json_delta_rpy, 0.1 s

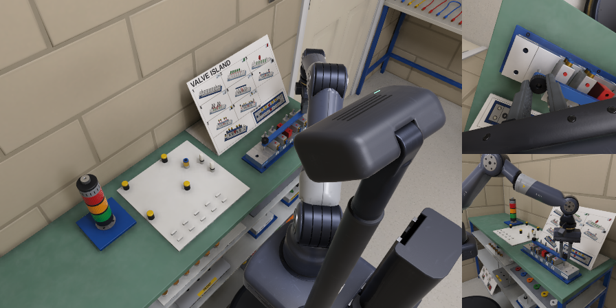R 441 -469 895, 0 -1 -100, -70 71 0, 23. Base. Camera -132 506 1904, 46 -46 -76, -71 -71 0

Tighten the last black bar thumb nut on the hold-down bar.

{"arm": {"rotation": {"roll": 0.0, "pitch": 0.0, "yaw": -3.5}, "grip": 0.00}}
